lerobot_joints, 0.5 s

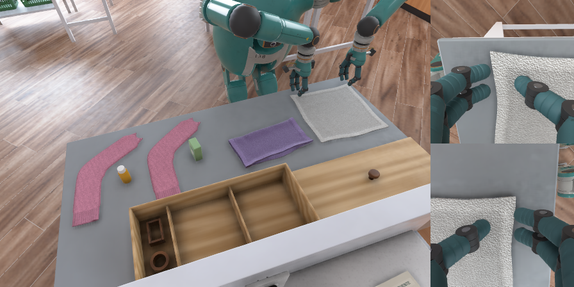R joints 127 31 -99 114 96 -65 -70, 348 46 40, 2 0 -100, -100 6 -2, 24, tips 0 -21 145, 12 20 146, -12 20 146. L joints 93 94 -81 137 -93 72 62, 356 280 40, 1 -1 -100, 100 -6 1, 24, tips 0 21 146, 12 -20 147, -12 -20 146. Torso joints 411. Base. Camera 1133 -517 767, -64 15 -75, 29 96 -5
{"right_j1.pos": 126.9, "right_j2.pos": 30.6, "right_j3.pos": -98.5, "right_j4.pos": 113.7, "right_j5.pos": 95.9, "right_j6.pos": -64.8, "right_j7.pos": -70.1, "right_grip.pos": 19, "right_thumb_x.pos": 0.0, "right_thumb_y.pos": -20.9, "right_thumb_z.pos": 145.1, "right_index_x.pos": 11.5, "right_index_y.pos": 19.9, "right_index_z.pos": 146.4, "right_middle_x.pos": -11.5, "right_middle_y.pos": 19.7, "right_middle_z.pos": 146.3, "left_j1.pos": 93.5, "left_j2.pos": 94.1, "left_j3.pos": -80.6, "left_j4.pos": 136.8, "left_j5.pos": -92.9, "left_j6.pos": 72.1, "left_j7.pos": 62.2, "left_grip.pos": 19, "left_thumb_x.pos": 0.0, "left_thumb_y.pos": 21.2, "left_thumb_z.pos": 145.7, "left_index_x.pos": 11.5, "left_index_y.pos": -20.0, "left_index_z.pos": 146.6, "left_middle_x.pos": -11.5, "left_middle_y.pos": -19.6, "left_middle_z.pos": 146.2, "t1.pos": 410.9, "forward.pos": 0.0, "left.pos": 0.0, "turn_left.pos": 0.0}

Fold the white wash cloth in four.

{"right_j1.pos": 124.5, "right_j2.pos": 29.1, "right_j3.pos": -100.2, "right_j4.pos": 112.8, "right_j5.pos": 92.6, "right_j6.pos": -63.3, "right_j7.pos": -69.2, "right_grip.pos": 19, "right_thumb_x.pos": 0.0, "right_thumb_y.pos": -21.5, "right_thumb_z.pos": 145.0, "right_index_x.pos": 11.5, "right_index_y.pos": 20.3, "right_index_z.pos": 146.5, "right_middle_x.pos": -11.5, "right_middle_y.pos": 20.2, "right_middle_z.pos": 146.4, "left_j1.pos": 90.5, "left_j2.pos": 92.3, "left_j3.pos": -82.1, "left_j4.pos": 136.1, "left_j5.pos": -97.3, "left_j6.pos": 69.8, "left_j7.pos": 63.4, "left_grip.pos": 19, "left_thumb_x.pos": 0.0, "left_thumb_y.pos": 20.8, "left_thumb_z.pos": 146.1, "left_index_x.pos": 11.5, "left_index_y.pos": -20.3, "left_index_z.pos": 146.4, "left_middle_x.pos": -11.5, "left_middle_y.pos": -19.9, "left_middle_z.pos": 146.2, "t1.pos": 410.7, "forward.pos": 0.1, "left.pos": -0.1, "turn_left.pos": 0.0}
